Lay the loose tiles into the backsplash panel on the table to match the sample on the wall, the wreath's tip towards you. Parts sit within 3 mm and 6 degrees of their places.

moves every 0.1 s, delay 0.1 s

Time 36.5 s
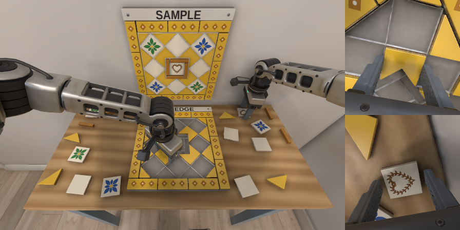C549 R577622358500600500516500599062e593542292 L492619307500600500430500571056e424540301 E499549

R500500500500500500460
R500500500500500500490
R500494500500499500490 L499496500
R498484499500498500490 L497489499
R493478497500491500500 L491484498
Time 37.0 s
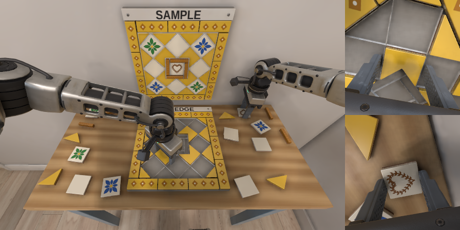C549 R577620358500600500515500599048e595541291 L491617307500600500430500571062e423539300 E499549

R485478492500481500500 L482484496
R476483487500470500500e508486497 L472488494e475485492
R469489483500461500500 L464492491e468487488
R466494481500457500500 L459496490
R465498480499455500500 L458499491
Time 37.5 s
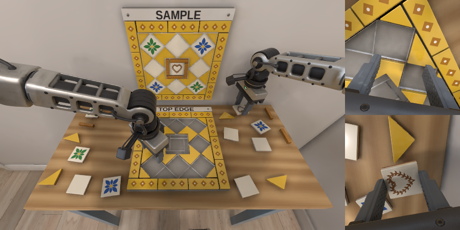C549 R566611352500600500464500593048e598535290 L478611303500600500430500571062e407532295 E499549

R464500481499455500500 L458500491
R464500481500455501500 L458500490
R465500480500455501500 L458500490
R465500480500455500500 L458500490
R464500481500455500500 L458500490
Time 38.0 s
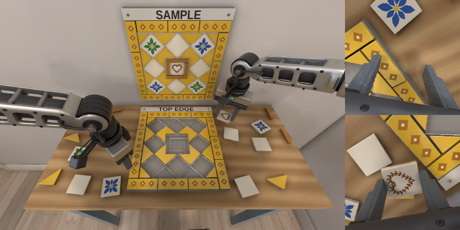C549 R548611342500600500409500542048e596535292 L457611299501600500430500571062e390531283 E499549

R464500481500455500500e486497509 L458501491500501501500e473494464
R464500481500455500500 L458501491e475493462
R465500481500455500500 L458500490
R465499481500455500500 L458500490
R465499481500455501500 L458500490
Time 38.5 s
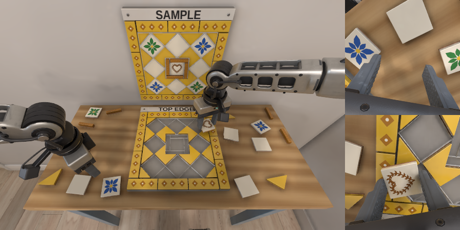C549 R526611331500600500413501451048e586535298 L431611293500600501430500572062e373528256 E499549

R465500481499455501500 L458501490
R465501480499455500500 L458501491
R467503482500458500500e474499509 L461503492
R472506485500464500500 L467506492
R479506489500473501500 L475507494
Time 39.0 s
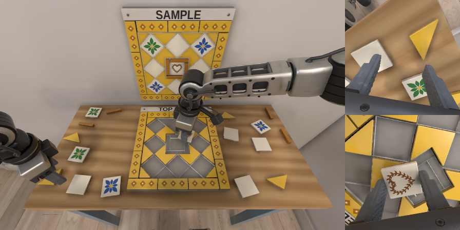C549 R508612321500600500477500403048e573535302 L409612289500600501430500572062e368529235 E499549

R486506492500483501500 L484507497
R493505496500491500500 L492505498
L496502499
L499500500
hold
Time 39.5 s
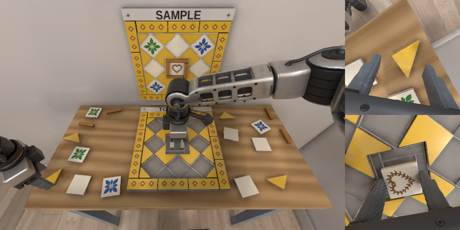C549 R502614318500600500500500400048e569537303 L403614287500600500430500572062e368529231 E499549

hold
hold
R500504500 L501507500500500500489
R500509500 L501513501
R500510500 L500515501
R501508501 L500512500
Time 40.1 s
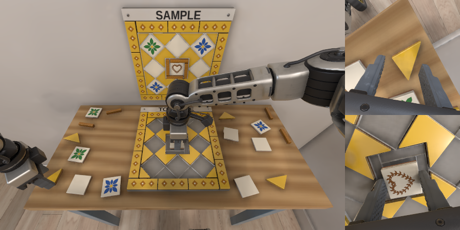C549 R502617318500600500499500400048e569538303 L403618287500600500430500572051e368530234 E499549

R501505501 L500509500
R500503500 L500505501
hold
hold
hold
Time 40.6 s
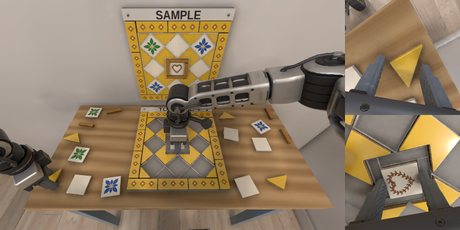C549 R503619318500600500499500400048e569539303 L403621287500600500430500572051e368530236 E499549

R500500500500499500511 L500500500500500500460
L500500500500500500460
L500500500500500500460
hold
hold
L500500500500500500490
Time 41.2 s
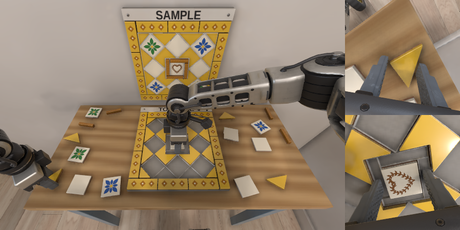C549 R503619318500600500500500400059e569539303 L403621287500600500430500572036e368530236 E499549

R501496500 L501495500500500500490
R503488501 L503485501500501500490
R512484505500501500500 L511479507500503500500
R526485510 L523479515500506500500
R541489516500501500500 L535484524499509500500
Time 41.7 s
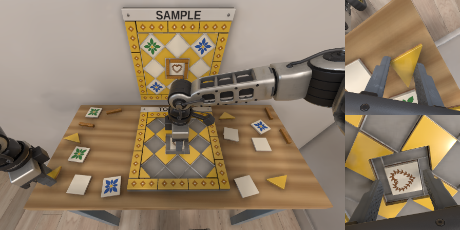C549 R507614319500600500499500400059e575536302 L406615290500600501433500574035e368529238 E499549

R553492521e522495494 L546490530499511500500e512494558
R559496523500501500500e540492483 L552495533500513500500
R562499524e540493480 L553497534501513500500
R562500523500501501500 L555499534500513499500
R560500523500501500500 L554500535500513499500
